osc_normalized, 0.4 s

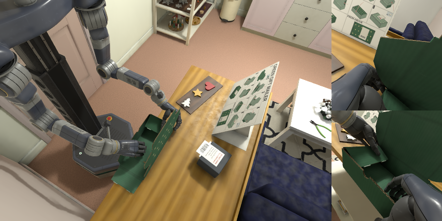R 437 -74 16, 0 34 -94, 89 43 16, 59, tips 15 10 125, 21 83 125, 4 84 125, -13 84 121, -28 87 109. L 561 91 55, 37 -70 -61, -82 -56 14, 54, tips 19 11 123, 21 -57 126, 3 -59 125, -13 -76 121, -28 -89 109. Base. Camera 721 -341 933, -23 49 -84, 88 48 3

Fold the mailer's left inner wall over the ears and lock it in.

[-0.002, 0.000, 0.001, 0.000, 0.000, 0.000, -0.22, 0.000, 0.000, 0.000, 0.000, 0.000, 0.000, 0.000, 0.000, 0.000, 0.000, 0.000, 0.000, 0.000, 0.000, 0.000, -0.009, 0.060, -0.005, 0.171, 0.130, 0.413, 0.18, 0.000, 0.000, 0.000, 0.000, 0.000, 0.000, 0.005, -0.021, 0.009, 0.000, 0.000, 0.000, 0.000, 0.000, 0.000, 0.000, 0.000, 0.000]
